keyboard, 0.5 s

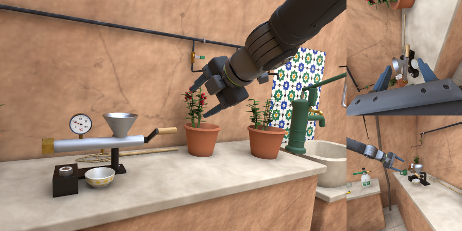R 77 31 553, -43 51 75, 47 83 -30, 70. Camera 1146, 1 13 99, 100 -5 0

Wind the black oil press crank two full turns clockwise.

> a39 f54 w80 k21 e1 j9
